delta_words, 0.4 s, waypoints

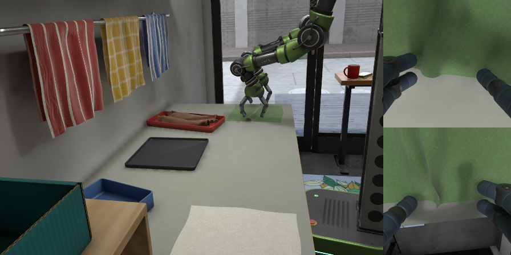R 334 480 1756, -5 100 1, -97 -5 23, 65, tips 0 -42 146, 12 40 147, -12 40 147. L 262 482 1522, -5 100 1, 97 6 -23, 65, tips 0 42 145, 12 -40 146, -12 -41 146. Base. Camera 515, -2 33 94, 100 6 0

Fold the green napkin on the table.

R left 2 down 19 tipnear 1 tipright 2 open 1t500500500i500500500m500500500 L down 18 tipnear 1 tipright 2 open 1t500500500i500500500m500499500 B500500500
